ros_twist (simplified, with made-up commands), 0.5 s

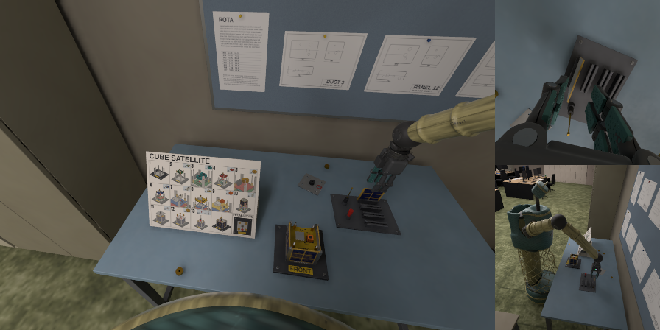R 806 -299 135, -1 1 -100, -97 -23 1, 40. Base. Camera 130 24 749, 70 22 -68, 30 -95 0

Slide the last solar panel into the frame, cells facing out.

twist: {linear: {x: 0.021, y: -0.013, z: -0.009}, angular: {x: -0.01, y: 0.00, z: -0.10}}
gripper: {position: 0.040}
cmd_vel: {linear: {x: 0.000, y: 0.000}, angular: {z: 0.000}}
